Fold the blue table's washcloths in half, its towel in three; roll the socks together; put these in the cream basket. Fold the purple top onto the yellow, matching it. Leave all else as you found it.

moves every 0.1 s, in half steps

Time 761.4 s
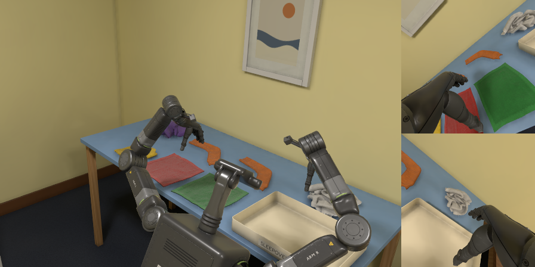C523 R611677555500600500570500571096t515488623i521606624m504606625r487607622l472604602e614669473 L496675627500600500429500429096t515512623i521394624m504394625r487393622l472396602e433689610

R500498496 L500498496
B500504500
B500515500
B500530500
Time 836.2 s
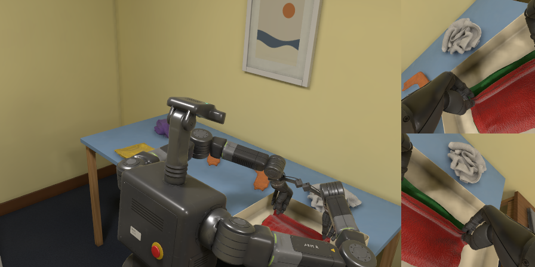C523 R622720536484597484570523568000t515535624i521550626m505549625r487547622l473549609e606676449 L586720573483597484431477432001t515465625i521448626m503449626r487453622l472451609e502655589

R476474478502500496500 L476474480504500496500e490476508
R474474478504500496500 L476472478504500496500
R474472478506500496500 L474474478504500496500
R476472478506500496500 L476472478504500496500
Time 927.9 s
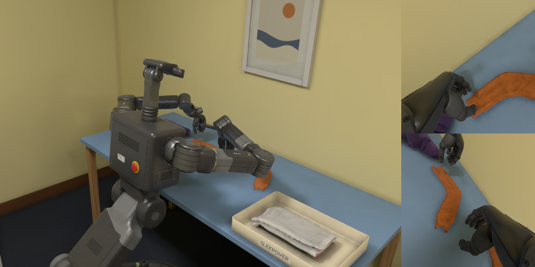C523 R534714688500600500529500596039t515520624i521574625m504574625r488575621l472577609e565679596 L504712752499600500432499427033t515477624i521429625m504429625r487428622l472427609e408666726

R470520570500484500500 L512526530
R468520568502482500500 L512526530
R470520564502482500500 L512524528502498500500
R482512540 L508516516
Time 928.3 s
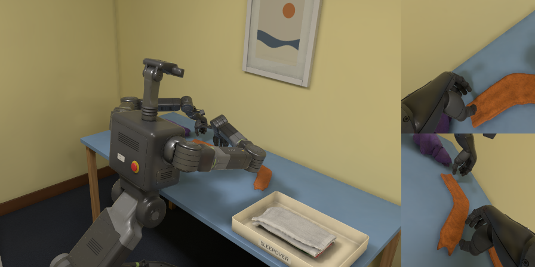C523 R528718703500600499517501599039t515520624i521574625m504574625r488575621l472577609e558680608 L506718759500600499433499426033t515477624i521429625m504429625r487428622l472427609e411669726

R494502516
R500498498502500500500
hold
hold
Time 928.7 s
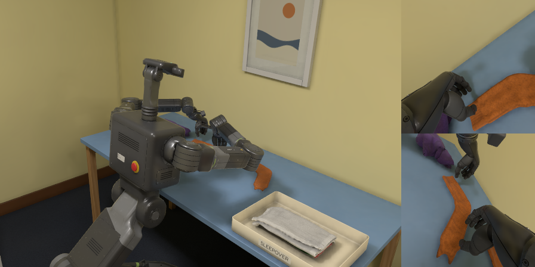C523 R527719705500600500515500599039t515520624i521574625m504574625r488575621l472577609e557680609 L507719759500600500433500426033t515477624i521429625m504429625r487428622l472427609e412669726

hold
hold
R502498496
L500496498
hold
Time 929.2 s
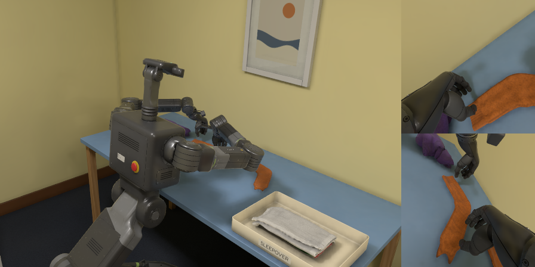C523 R527719705500600500515500599039t515520624i521574625m504574625r488575621l472577609e557680609 L506719760500600500433500426033t515477624i521429625m504429625r487428622l472427609e412669726

hold
hold
R496506496 L496506494500498500500
R492516494500498500500 L490516492
R490522492 L486524490500496500500
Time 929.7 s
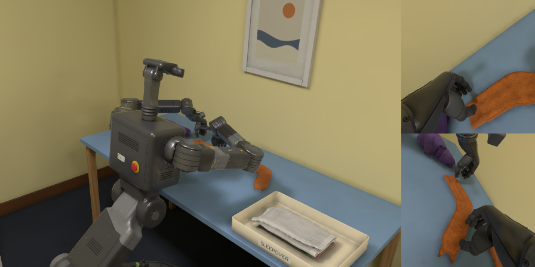C523 R526721704500600500515500599039t515520624i521574625m504574625r488575621l472577609e557681609 L505721759500600500434500425033t515477624i521429625m504429625r487428622l472427609e411670726

R490522494500496500500 L486522490
R490522494 L486522490
R492524494 L486520492500498500500
R490522492502498500500 L488522492500496500500
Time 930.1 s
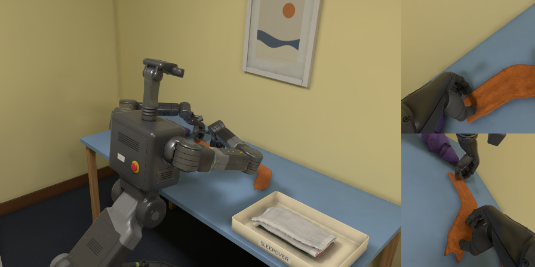C523 R524726703500600500513500599039t515520624i521574625m504574625r488575621l472577609e557683608 L503726758500600500435500424033t515477624i521429625m504429625r487428622l472427609e409672725

R490520492 L488520490
R494512494500498500500 L492512492
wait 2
R500498498
hold
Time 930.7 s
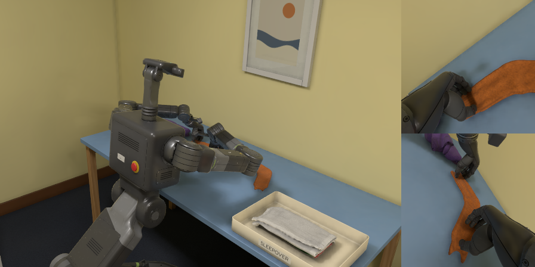C523 R523729703500600500512500599039t515520624i521574625m504574625r488575621l472577609e556685608 L501729757500600500436500423033t515477624i521429625m504429625r487428622l472427609e407673725

hold
hold
L502496498
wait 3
R500498498 L500498498
R500502498 L500502498
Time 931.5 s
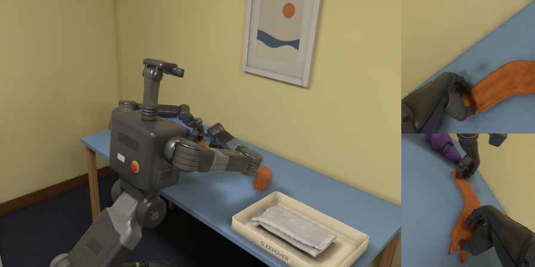C523 R523729703500600500512500599039t515520624i521574625m504574625r488575621l472577609e556685608 L502729757500600500436500423033t515477624i521429625m504429625r487428622l472427609e408673725

R500504498 L500504498
R500506498 L500504496
R500504498 L500504496
R500506496 L500504496
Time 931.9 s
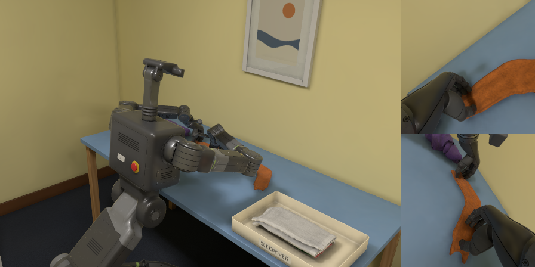C523 R523730703500600500512500599039t515520624i521574625m504574625r488575621l472577609e556686608 L502730757500600500436500423033t515477624i521429625m504429625r487428622l472427609e408673725

L500502498
hold
hold
Rt500503500i500498500m500497500r500497500l500498500 Lt500497500i500502500m500502500r500504500l500503500
R500504498t500505500i500496500m500495500r500495500l500496500 L500502498t500494500i500504500m500504500r500506500l500505500
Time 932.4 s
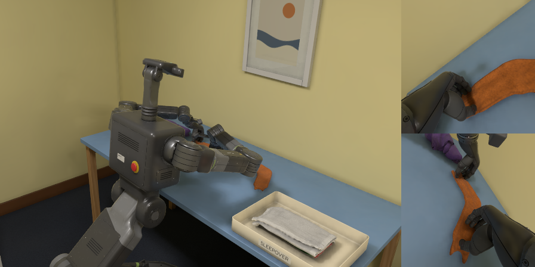C523 R523730703500600500512500599037t515521624i521574625m504573625r488573621l472576609e556686608 L502730757500600500436500423031t515476624i521430625m504430625r487430622l472428609e408674725

Li500504500r500506500l500505500
Rt500505500i500496500m500495500r500495500l500496500 L500504498t500495500i500504500m500504500r500506499l500505500
R500506496t500504500i500497500m500495500r500495500l500495500 Lt500495500i500504500m500504500r500506500l501505500
Rt500504500i500497500r500495500l500495500 Lt500495500i500504500m500504500r500506500l501505500
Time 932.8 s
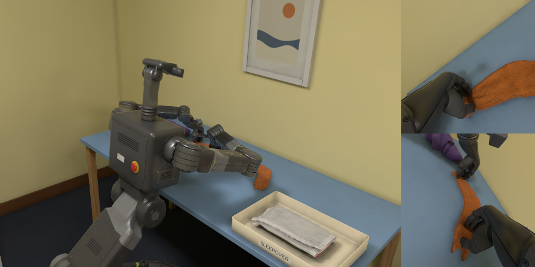C523 R523730703500600500512500599028t515525625i521569625m504567625r488567621l472570609e556686608 L502730757500600500436500423021t515471625i521435625m504436625r487438622l472435609e408674725

Rt500505500i500497500m500495500r500495500l501494500 Lt500495500i500504500m500504500r500505500l500505500
Rt500505500i500497501r500495500l501494500 Lt500494499i500505500m500504500r500506500l500505500
Rt500505500i500497501m500495500r500495500l500494500 Lt500494499i500505500m500504500r500506500l500505500
Rt500506500i500496500m500495500r500495500l500494500 Li500505500m500504500r500506500l500505500
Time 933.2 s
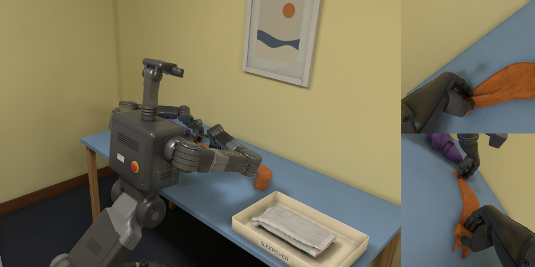C523 R523730703500600500512500599019t515529625i521565626m504562625r488561622l472563610e556686608 L502730757500600500436500423010t515465624i521441625m504440625r487445622l472441609e408674725

R502506496t500505500i500494500m500495500r500495500l500494500 Lt500496500i500505500m500504500r500506500l500505500
Rt500506500i500494500m500495500r500495500l500494500 Li500505500m500504500r500506500l500505500
Rt501506500i500495500m500495500r500495500l500494500 L498506496t500497500i500505500m500504500r500506500l500505500
Rt501506500i500494500m500495500r500495500l500494500 Lt500496500i500505500m500504500l500505500
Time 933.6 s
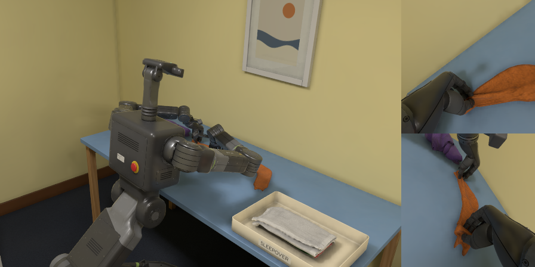C523 R523730703500600500512500599008t515535625i521559626m504556625r488555622l472555610e556686608 L502730757501600500436500423002t515463624i521446626m504445625r487452622l472447609e408674725

Rt500506500i500494500m500495500r500495500l500494500 Lt500495500i500506499m500504500l500505500
Rt500507500i500494500m500495500r500495500l500495500 L498504498t500495500i500506499m500504500
R502506496t500507500i500493500m500495500r500495500 Lt500498499i500506498m500505500
Rt500508499i500493499m500494500r500496500 L498506498t500499499m500505500
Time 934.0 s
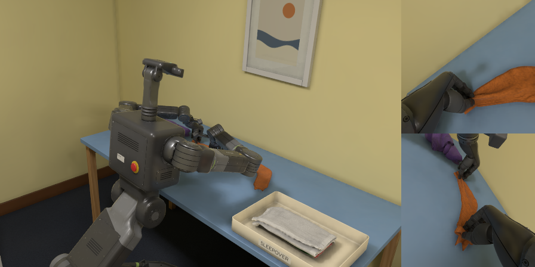C523 R523730703500600500512500599000t515539626i521554627m504552626r488549622l472550610e556686608 L502730757500600500436500423000t515463625i522449626m504449626r487453622l472451609e408674725

R502506496t500503498i500492498m500494499 Lt500491497m500501499
Rt501516494i499491496m500495497 Lt502479493i498510496m500503497
Rt503529489i498485494m501492496 Lt503468487i498516493m501505496
Rt504539483i498481491m501491494 L498504498t504466484i498519492m501507496
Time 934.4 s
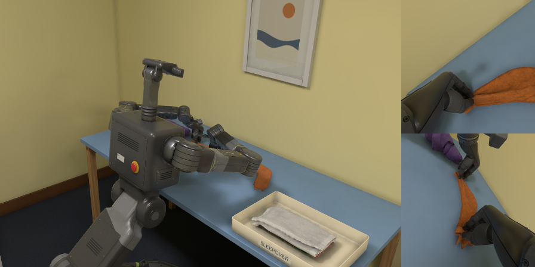C523 R523730703500600500512500599000t514540626i520553626m504551626r488547622l472549610e556686608 L502730757501600500436500423000t513461625i518447626m504449625r487453622l472451609e408674725

hold
Li502520491
Lt505467484m500508496
Li500520491
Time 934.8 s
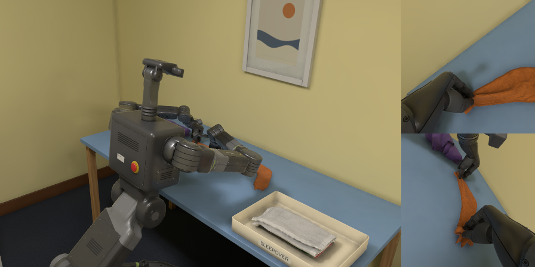C523 R523730703500600500512500599000t515541626i521554627m503551626r488547622l472549610e556686608 L502730757500600500436500423000t515460625i520447626m504450625r487453622l472451609e408674725

hold
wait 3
R502488496 L498486498
R502470496 L498468498
R500452498500502500500 L500450498
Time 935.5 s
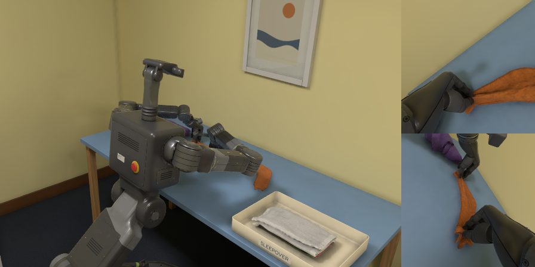C523 R523728703500600500512500599000t515541626i521554627m503551626r488547622l472549610e557684608 L502728757500600499436500423000t514460625i520447626m503450625r487453622l472451609e408673725

R498448496 L498446496
R498446496500502500500 L498446496
R500450496 L498448498
R500448498500502500500 L500448498
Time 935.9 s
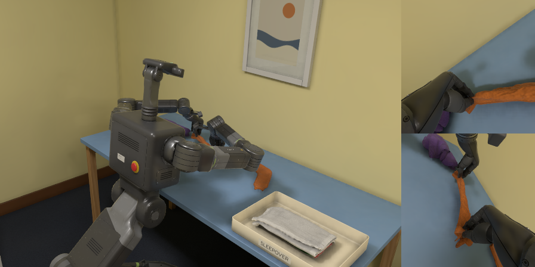C523 R523718703500600500513500599000t515541626i521554627m503551626r488547622l472549610e558679609 L501718757500600500436500423000t514460625i520447626m503450625r487453622l472451609e407670726

R500450498500502500500 L500448498
R500450498500502500500 L500450498502500502500
R500452496500502500500 L500448498
R500450496500502500500 L500450496
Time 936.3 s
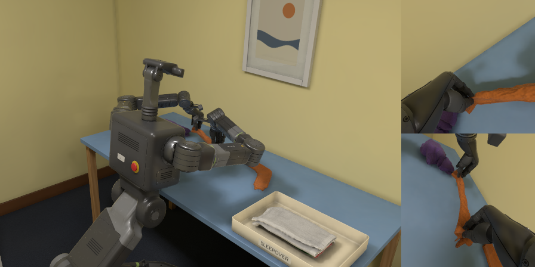C523 R523708703500600500515500599000t515541626i521554627m503551626r488547622l472549610e558674610 L501708757499600500436500423000t514460625i520447626m503450625r487453622l472451609e408666726

R500452498e498482510 L500452498
R500468498 L498468496e502484502
R500488498
L500496498
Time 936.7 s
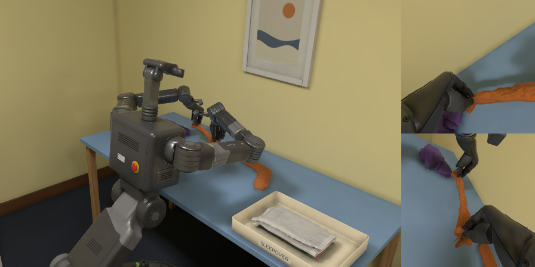C523 R523702703500600500515500599000t515541626i521554627m503551626r488547622l472549610e558671611 L501702757499600500436500423000t514460625i520447626m503450625r487453622l472451609e408663726

hold
hold
R500498496
hold
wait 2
